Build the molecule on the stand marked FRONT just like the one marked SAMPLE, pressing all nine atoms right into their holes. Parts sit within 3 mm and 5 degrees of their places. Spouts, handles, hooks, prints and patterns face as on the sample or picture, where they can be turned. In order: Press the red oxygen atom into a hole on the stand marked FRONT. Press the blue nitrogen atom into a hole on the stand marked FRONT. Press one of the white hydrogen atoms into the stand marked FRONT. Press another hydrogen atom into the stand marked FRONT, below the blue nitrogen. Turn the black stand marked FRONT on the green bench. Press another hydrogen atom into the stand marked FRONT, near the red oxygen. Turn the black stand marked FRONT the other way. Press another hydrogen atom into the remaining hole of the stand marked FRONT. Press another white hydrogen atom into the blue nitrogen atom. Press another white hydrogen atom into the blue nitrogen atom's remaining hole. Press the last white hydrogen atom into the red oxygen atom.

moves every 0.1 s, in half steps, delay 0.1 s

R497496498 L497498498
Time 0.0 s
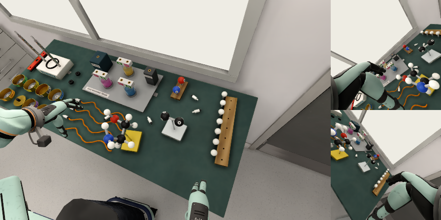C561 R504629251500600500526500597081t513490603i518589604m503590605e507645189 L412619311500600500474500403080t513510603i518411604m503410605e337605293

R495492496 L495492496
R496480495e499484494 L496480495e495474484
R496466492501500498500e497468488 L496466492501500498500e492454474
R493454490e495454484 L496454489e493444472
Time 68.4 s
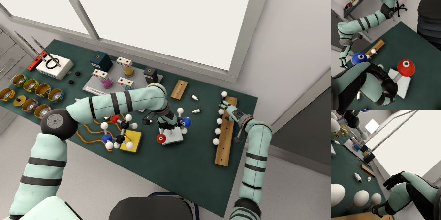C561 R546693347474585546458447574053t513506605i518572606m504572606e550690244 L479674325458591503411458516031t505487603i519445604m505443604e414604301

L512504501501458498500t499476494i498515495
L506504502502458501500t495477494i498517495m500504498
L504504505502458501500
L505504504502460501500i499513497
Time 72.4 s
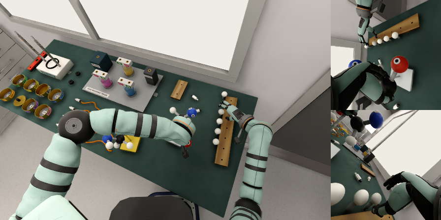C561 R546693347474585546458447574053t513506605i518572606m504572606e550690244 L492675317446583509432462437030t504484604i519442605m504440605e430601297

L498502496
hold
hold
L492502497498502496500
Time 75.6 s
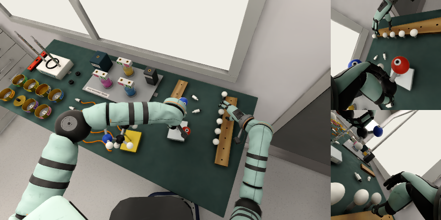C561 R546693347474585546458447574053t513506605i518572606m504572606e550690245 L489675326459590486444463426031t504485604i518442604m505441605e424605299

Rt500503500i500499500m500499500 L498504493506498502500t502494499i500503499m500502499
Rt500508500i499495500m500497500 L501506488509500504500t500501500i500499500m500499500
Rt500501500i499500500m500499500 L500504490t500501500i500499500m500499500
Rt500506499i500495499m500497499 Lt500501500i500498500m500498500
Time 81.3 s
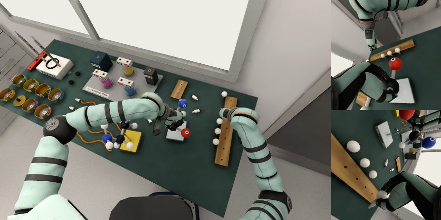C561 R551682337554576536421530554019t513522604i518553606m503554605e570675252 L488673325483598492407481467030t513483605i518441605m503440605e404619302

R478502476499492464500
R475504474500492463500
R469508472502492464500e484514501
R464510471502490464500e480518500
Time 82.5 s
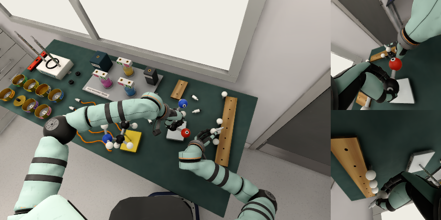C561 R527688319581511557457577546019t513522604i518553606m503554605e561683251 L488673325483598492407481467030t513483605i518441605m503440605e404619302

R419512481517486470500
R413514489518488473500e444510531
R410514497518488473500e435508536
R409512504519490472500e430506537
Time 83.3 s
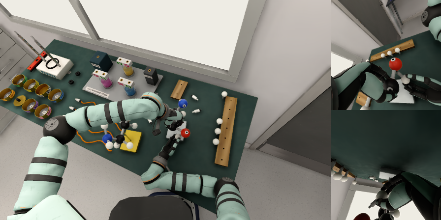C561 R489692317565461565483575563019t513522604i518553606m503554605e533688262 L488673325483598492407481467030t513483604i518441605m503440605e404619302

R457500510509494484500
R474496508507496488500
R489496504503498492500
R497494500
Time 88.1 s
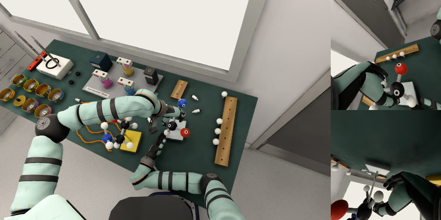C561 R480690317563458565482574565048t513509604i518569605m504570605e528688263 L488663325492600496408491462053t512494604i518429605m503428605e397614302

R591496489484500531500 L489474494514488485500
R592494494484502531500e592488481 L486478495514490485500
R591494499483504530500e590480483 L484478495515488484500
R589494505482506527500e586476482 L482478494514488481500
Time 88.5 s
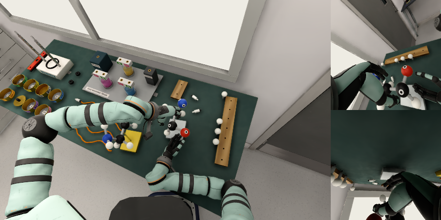C561 R498691315569479569466576556048t513509604i518569605m504570605e543687259 L486658325502600506411504455053t512494604i518429605m503428605e391613301

R589494512482506527500 L481480496514488481500
R586492519482508527500 L481482496517486480500
R581490526482512524500 L479484494518484479500
R572488531482514524500 L478484493518484479500
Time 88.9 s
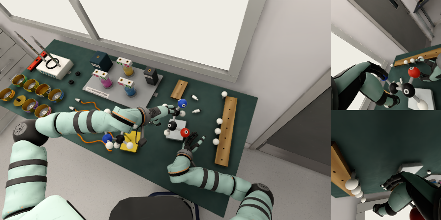C561 R517691318574504567452574547048t513509604i518569605m504569605e562680255 L482654324515597518418523448053t512494604i518429605m503428605e382616299

R560484533482514524500e536468505 L476486492520484477500
R547478530482512521500 L474488491521484476500
R538470526482510521500 L474490491521484476500
R526462519483510522500 L474494488521482476500
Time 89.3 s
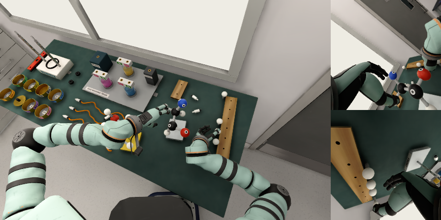C561 R531689325577527558444571542048t513509604i518569605m504569605e570673255 L478651324528589535431544443053t512494604i518429605m503428605e374626296

R515456514486510522500 L474496485522482474500
R506452509486508522500 L476498485524482475500e484572471
R498450503484506521500 L478500486522482477500
R488450499484506521500 L481502486522482477500
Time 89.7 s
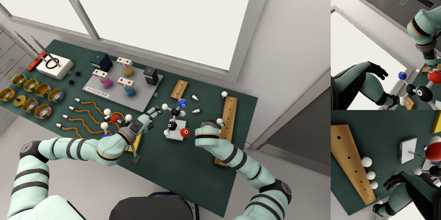C561 R536680328574547548434565538048t513509604i518569605m504569605e570671259 L473650322539576553449565444053t512494604i518429605m503428605e370642290

R482450497484506521500 L484506488522480477500
R475450494484506521500e510446550 L488510489522480477500
R468452493484508521500e521426551 L492514491524480478500
R460454493483508520500 L493516492524480478500
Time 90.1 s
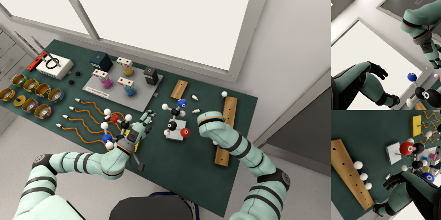C561 R532670328567563539426558533048t513509604i518569605m504569605e570664269 L469651320542558570470581450053t512494604i518429605m503428605e370659282

R450460493483508520500 L493516492522480477500
R436468495481508518500 L492518491522482477500e519548464
R423478499480508520500 L489518492522482477500
R411490508478508519500e445480553 L486516492520484480500
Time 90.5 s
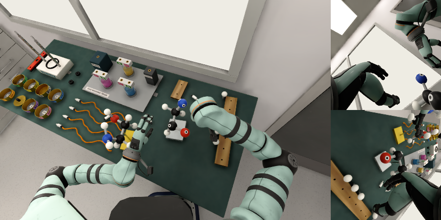C561 R521663327559576526420551531048t513509604i518569605m504569605e570649280 L468654319539538584492592462053t512494604i518429605m503428605e374672273

R405500513480508517500e430496550 L484516491516486482500
R402510517481508516500e423508542 L483514490515488484500
R407518517482506514500 L484512488514490485500
R421520515485504514500 L487510490511490488500
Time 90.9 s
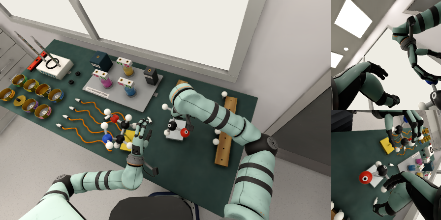C561 R501663329550586509416546529048t513509604i518569605m504569605e556646291 L464658318534521592509596474053t512494604i518429605m503428605e377679266

R440520513489504512500 L490506493507492490500
R461520508493504510500 L495504494506494492500
R480520503495502506500 L496502495506496495500
R494514501
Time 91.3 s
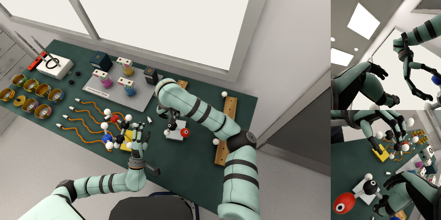C561 R487668332543590498414542528048t513509604i518569605m504569605e545649295 L462660317530513595518597481053t512494604i518429605m503428605e379682262

R501506498
hold
hold
hold
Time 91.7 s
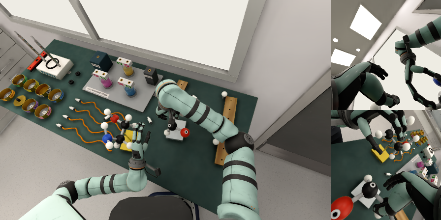C561 R486670333542591497413541527048t513509604i518569605m504569605e544651294 L462660316529511595519597483053t512494604i518429605m503428605e379683261

hold
hold
L501498498
R500498497 L503498500
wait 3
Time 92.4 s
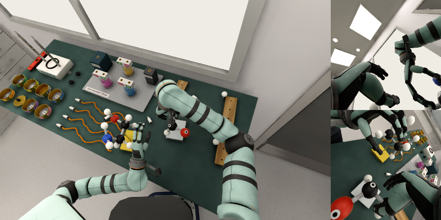C561 R486670333542591497413541527048t513509604i518569605m504569605e544651294 L462660317529511595519597483053t512494604i518429605m503428605e380683261

R503504500499496502500t500506500i500495500m500495500e494516495
R506512502499494502500
R507516500i500495500
R508512499t500504500i500495500m500496500
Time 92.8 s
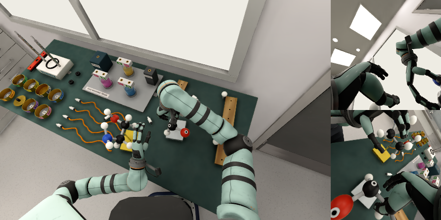C561 R487673333541591498412540525038t513514604i518565605m504565605e543654293 L462660317529511595519597483053t512494604i518429605m503428605e380683261

R507510498t500504500i500495500m500496500
R504508498i500495500m500496500
R502504497t500503500i500495500m500496500
R501500498t500503500i500495500m500496500
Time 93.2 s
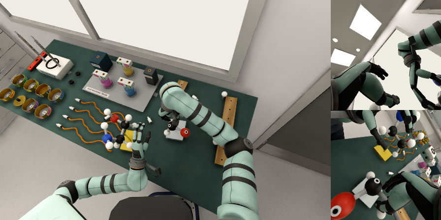C561 R488675333541591498412540525031t513517604i518560605m504561605e544656292 L462660317529511595519597483053t512494604i518429605m503428605e380683261

R501498498i500495500m500496500
Rt500503500i500495500m500496500
Rt500503500i500495500m500496500
Rt500503500i500495500m500496500
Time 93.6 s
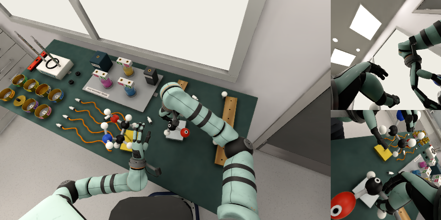C561 R488676333541591498412540525023t513520604i517554605m504557605e544656291 L462660317529511595519597483053t512494604i518429605m503428605e380683261

Rt500503500i500495500m500496500
Rt500503500i500495500m500496500
Rt500503500i500495500m500496500
Rt500504500m500496500
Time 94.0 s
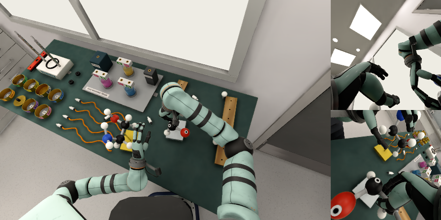C561 R488676333541591498412540525014t513524604i518549606m504551605e544656291 L462660317529511595519597483053t512494604i518429605m503428605e380683261

Ri500500499m500496500
Rt500504500i500500499m500496500
Rt499504500m500498500
Rm500501500
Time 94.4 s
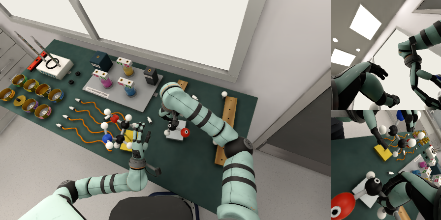C561 R488676333541591498412540525009t513527604i518549605m504549606e544656292 L462660317529511595519597483053t512494604i518429605m503428605e380683261

Rt499500500m500499499
R501494498502504501500t501506498i500495498m500496498
R500492500502508501500t502515495i499489496m500492497
R500490500500518500500t503522491i499485494m500490496
R498486499500530500500t502521491i499486494
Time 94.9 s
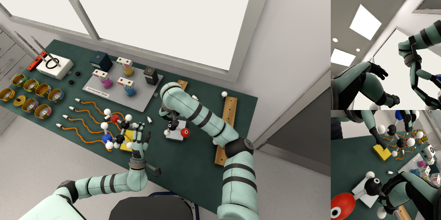C561 R488675333541591496413540529006t513530604i517547605m504549605e545655292 L462660317529511595519597483053t512494604i518429605m503428605e380683261

R498486499500536500500t502521491i499485494m500490496
R498490499500536500500i499485493e500492503
R500494500500536500500
R500494500500538500500i501484493m501491495
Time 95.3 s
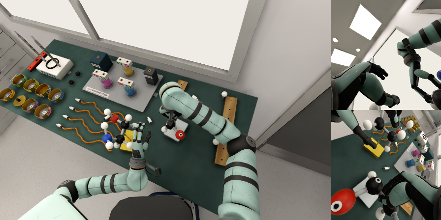C561 R488674333539591487422540548005t513531604i515548605m503548606e545653292 L462660317529511595519597483053t512494604i518429605m503428605e380683261

R500494500500538500500
R500494500500538500500
R500494500502538501500
R500494500503536500500e499490504
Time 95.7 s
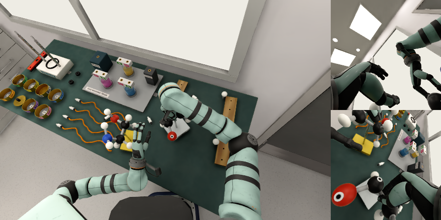C561 R488674334532591474442540571004t513530604i514547605m504547605e547649293 L462660317529511595519597483053t512494604i518429605m503428605e380683261

R500492500501536498500
R500494500500538500500t500521491m500492496
R500494500500538500500
R501494498500538500500
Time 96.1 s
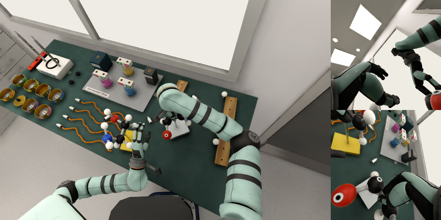C561 R488674334525591468461540583004t513530604i514548605m504547605e548647294 L462660317529511595519597483053t512494604i518429605m503428605e380683261

R501494498500536500500e501486506
R501492498500536500500
R501492498500538500500t499520491i503483493
R502494501500538500500
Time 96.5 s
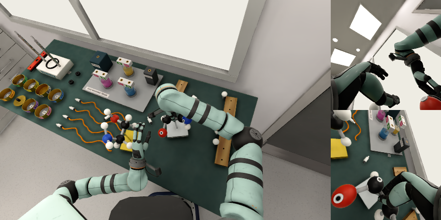C561 R488674334513591461490540591004t513530604i514548605m503547605e549642296 L462660317529511595519597483053t512494604i518429605m503428605e380683261

R500494500500538500500
R501494498500536500500e498484506
R502492497500536500500
R502494497501538498500
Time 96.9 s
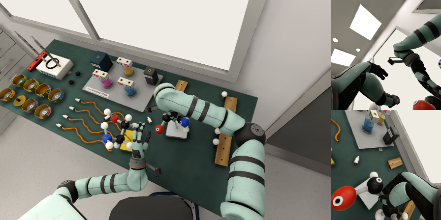C561 R488674334503591459513540591004t512530604i514547605m503547605e549639297 L462660317529511595519597483053t512494604i518429605m503428605e380683261

R501494498501538498500
R501494498500538500500
R503492500500538500500
R503492500500536500500e496484505
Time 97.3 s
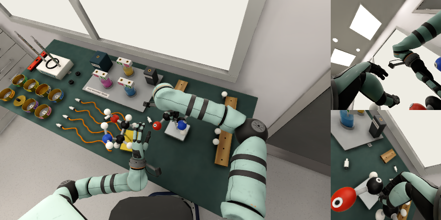C561 R488674334492591460538540583004t512530604i514547605m503547605e550633298 L462660317529511595519597483053t512494604i518429605m503428605e380683261

R502494497500534500500e498488503
R501496496500534500500t499520491i503483492
R500498497500530500500
R502502497500524500500
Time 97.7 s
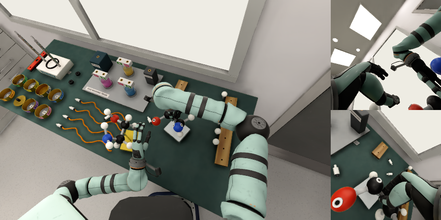C561 R489674334481591464559540570004t512530604i514547605m503547605e549630299 L462660317529511595519597483053t512494604i518429605m503428605e380683261

R501500498500516500500
R500500497500510500500
hold
Ri502485493
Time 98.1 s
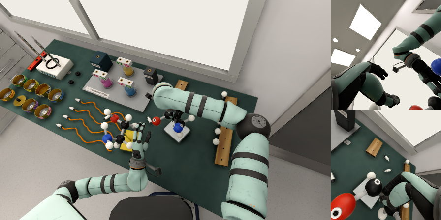C561 R489675334476591467568540561005t510530604i515546605m503547605e549628299 L462660317529511595519597483053t512494604i518429605m503428605e380683261

hold
hold
Rt501513495i502490496m501494497
Rt500502500i501498500m500499500
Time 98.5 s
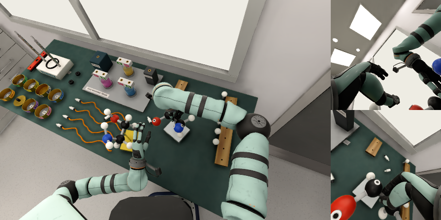C561 R489675334476591467569540561005t509530604i514546604m503548606e549628299 L462660317529511595519597483053t512494604i518429605m503428605e380683261

Rt500499500i500501500m500501500
Rt500499500i499502500m500502500
Rt500499499i499502499
Rt500498500i499502500m500502500
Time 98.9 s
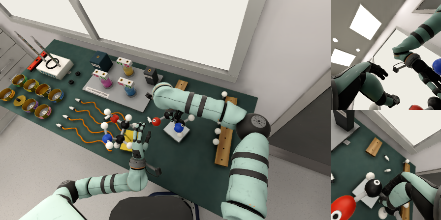C561 R489675334476591467568540561008t509528604i514548605m503549606e549628299 L462660317529511595519597483053t512494604i518429605m503428605e380683261

R500498497t501493500i500508500m500509499
Rt502488501i501515500m500514499
Rt502483500i501518500m500516499
Rt502487500i503514500m501513500
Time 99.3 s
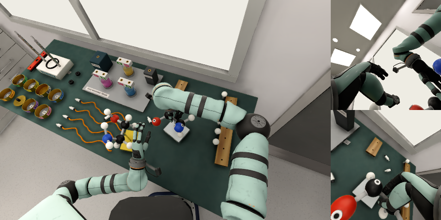C561 R489676334476591467568540561026t511520604i514558605m503560605e549628299 L462660317529511595519597483053t512494604i518429605m503428605e380683261

Rm501507500
Rt501497500i503503500
hold
hold
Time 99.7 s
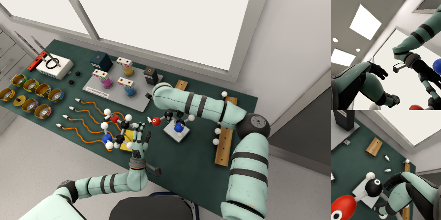C561 R489676334476591467568540561047t512510604i518569605m504569605e549628299 L462660317529511595519597483053t512494604i518429605m503428605e380683261

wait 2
R501494498
R502488501
R505478506 L501498498
R516462515503498500500 L504502501
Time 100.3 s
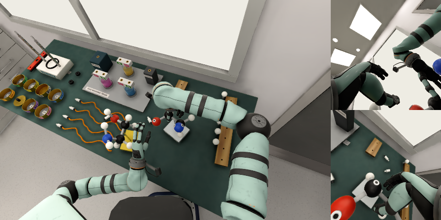C561 R489673335476591467568540561047t512510604i518569605m504569605e549626299 L462660317529511595519597483053t512494604i518429605m503428605e380683261

R534460525506492499500e516492495 L509504504498498499500
R558482536508486499500e532518484 L517506508497498498500
R579506545511482498500e540538477 L523510512496498499500
R585516547512482497500e538550473 L528512513496498499500
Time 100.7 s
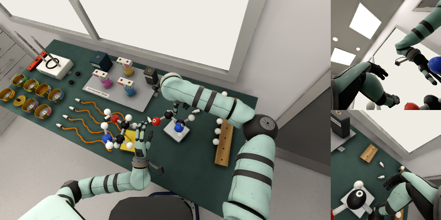C561 R501670343480593470563536569047t512510604i518569605m504569605e556629296 L465662319528513595520596481053t512494604i518429605m503428605e384684262

R585522547514482495500e534550471 L526514512
R584524548516482495500 L523514512498498499500
R581524549516482495500 L522514511496498499500
R580526547516484495500 L522512511496498499500
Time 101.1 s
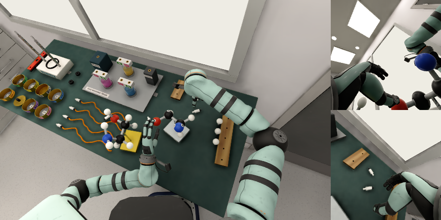C561 R518675353485596476554528579047t512510604i518569605m504569605e562636291 L470666322527514595521596480053t512494604i518429605m503428605e389685262

R580526547519484494500 L523512512497498498500
R580526550519484492500 L524514511497498498500
R578528549519486492500 L524516508498498499500
R576528549519488492500 L521518508498496499500e531500506
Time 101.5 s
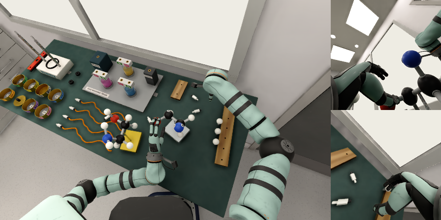C561 R536681364492599487545515588047t512510604i518569605m504569605e567642286 L476669325525516595523595478053t512494604i518429605m503428605e396686262

R568528546519488492500 L520518510
R551530536516490492500 L518514513498498499500
R534528525513494492500 L512512517498498499500
R516526512508496496500 L507508518
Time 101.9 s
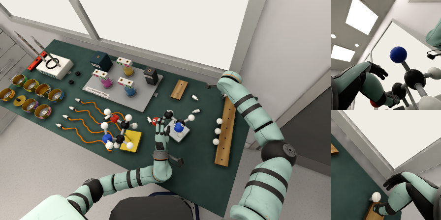C561 R550688374498600497539503592047t512510604i518569605m504569605e569645283 L481674328523517596524594478053t512494604i518429605m503428605e403686263

R503520502504498498500 L504502515498500499500
R498510499 L503498510
R497504498 L499498504
hold
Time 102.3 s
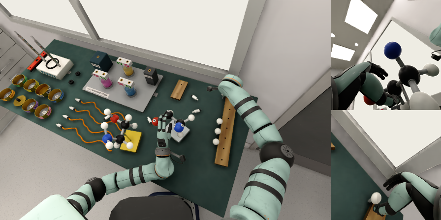C561 R552693375500600500538500593047t512510604i518569605m504569605e568647283 L482675331523517596525594477053t512494604i518429605m503428605e406686264

hold
L498496499
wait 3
R497494498
L497496498
R497494498
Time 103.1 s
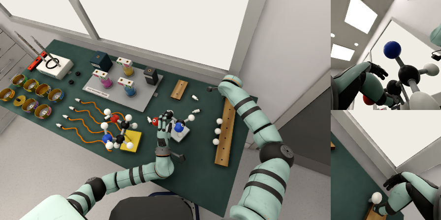C561 R552693375500600500538500593047t512510604i518569605m504569605e568647283 L482675332523518596525594477053t512494604i518429605m503428605e406686264

L497498498
hold
Rt500503500i500498500m500499500 Lt500497500i500502500m500502500
R498508499t500506500i500495500m500495500 L500498507501498498500t500494500i500505500m500505500
R498522499 L502500521503496500500
